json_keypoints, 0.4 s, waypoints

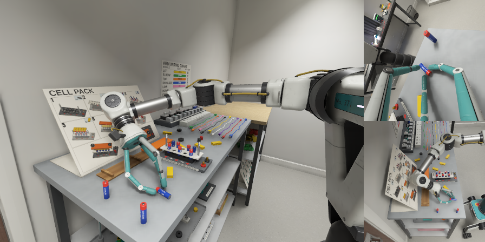R 468 46 22, -71 21 -67, 64 -20 -74, 27, tips 0 -20 199, 18 10 199, -17 10 199. Base. Camera 278 393 325, 35 -90 -27, -93 -37 5
{"arm": {"points": [553.1, 20.7, 103.4, 453.1, 51.3, 39.9, 483.7, 41.7, 4.9], "thumb": [0.0, -20.3, 199.4], "index": [17.7, 9.7, 199.1], "middle": [-17.1, 9.9, 199.4]}, "base": [0.0, 0.0, 0.000]}

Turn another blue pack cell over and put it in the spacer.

{"arm": {"points": [483.3, 14.1, 153.2, 440.8, 61.2, 48.7, 476.9, 34.9, 32.9], "thumb": [0.0, -20.4, 199.4], "index": [17.9, 9.6, 199.1], "middle": [-17.8, 9.4, 199.5]}, "base": [0.1, 0.6, 0.000]}
